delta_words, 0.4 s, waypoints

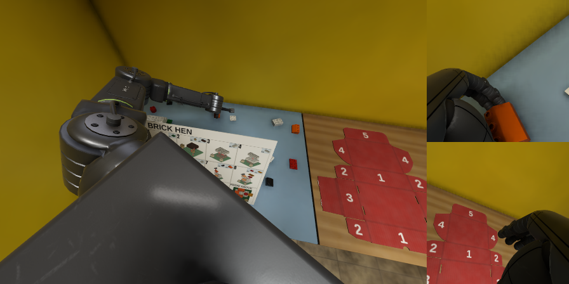R 518 224 30, 0 100 0, 65 0 76, 81, tips 13 -10 103, 18 89 104, 3 90 105, -11 90 102, -24 88 86. L 20 630 525, 0 100 2, -5 2 -100, 43, tips 12 -12 104, 20 -68 105, 5 -68 105, -8 -34 52, -17 -33 47. Base. Head 40 61. Camera 1486, 0 88 48, 100 0 0

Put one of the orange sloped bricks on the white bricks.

R right 0 tipaway 0 L left 3 up 30 away 1 cw 1 close 15t501488498i500507499m500506499r500500497l500500498 B500500500 E500500
